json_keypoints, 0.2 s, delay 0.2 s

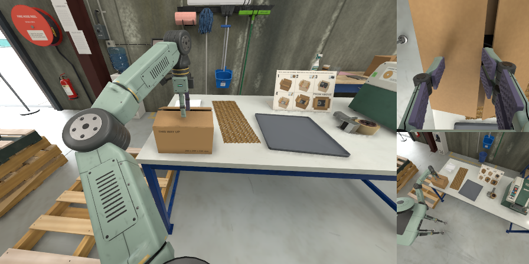R 777 -68 201, 4 -3 -100, 97 -23 5, 51. Base. Head -12 35. Camera 242 -18 455, 80 -17 -57, -21 -98 0
{"arm": {"points": [771.8, -63.9, 320.7, 742.4, -59.3, 199.2, 810.9, -75.8, 202.5]}, "base": [0.0, 0.0, 0.000], "head": [-0.208, 0.610]}

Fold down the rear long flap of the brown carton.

{"arm": {"points": [776.7, -62.1, 363.1, 754.5, -62.1, 240.0, 822.7, -78.4, 248.0]}, "head": [-0.209, 0.610]}
